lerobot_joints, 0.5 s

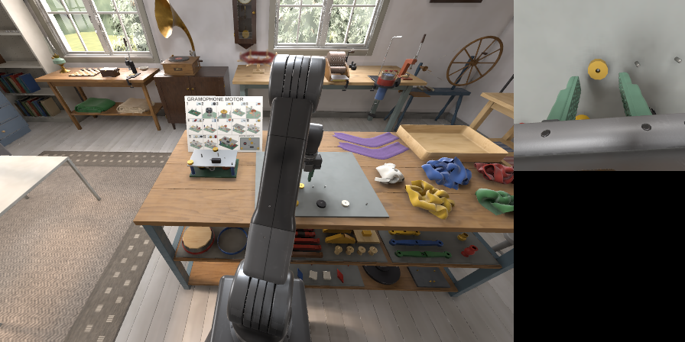R joints 12 46 80 0 54 -12, 572 -171 67, 0 0 -100, 1 -100 0, 44. Torso joints 430. Base. Head 3 41. Camera -84 3 679, 75 3 -66, 5 -100 0
{"j1.pos": 11.6, "j2.pos": 46.0, "j3.pos": 80.4, "j4.pos": 0.1, "j5.pos": 53.6, "j6.pos": -12.4, "grip.pos": 40, "t1.pos": 430.0, "forward.pos": 0.0, "left.pos": 0.0, "turn_left.pos": 0.0, "pan.pos": 2.6, "tilt.pos": 41.3}

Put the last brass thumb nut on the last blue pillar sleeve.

{"j1.pos": 11.4, "j2.pos": 45.8, "j3.pos": 80.6, "j4.pos": 0.1, "j5.pos": 53.5, "j6.pos": -12.1, "grip.pos": 40, "t1.pos": 430.0, "forward.pos": 0.0, "left.pos": -0.1, "turn_left.pos": 0.0, "pan.pos": 2.5, "tilt.pos": 41.3}
